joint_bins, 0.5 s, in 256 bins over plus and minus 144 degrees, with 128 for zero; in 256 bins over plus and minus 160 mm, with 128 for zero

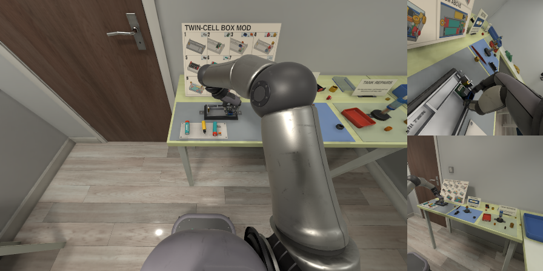R joints 129 -6 22 69 -49 -85 127, 551 -113 28, -5 -4 -100, -3 -100 4, 7, tips 13 25 105, 13 51 106, 6 37 53, -8 37 47. Torso joints 595. Base. Camera 123 1 456, 58 1 -82, 1 -100 0

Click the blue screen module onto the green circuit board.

128 128 128 128 128 128 128 39 127 114 131 126 141 131 128 128 128 128 128 128 128 128 128 128
